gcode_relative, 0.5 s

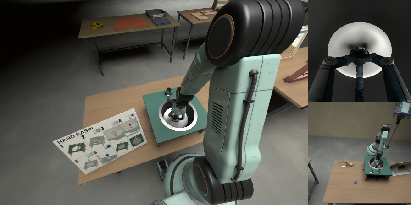R 317 -52 121, -1 0 -100, -3 -100 0, 19, tips 0 -18 144, 14 8 143, -15 9 143. Base. Camera 40 191 784, 54 -16 -82, -28 -96 0

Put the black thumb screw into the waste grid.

G91 G1 X-0.3 Y0.4 Z-0.2 A-0.6 B0.2 C-60.0 S4.2
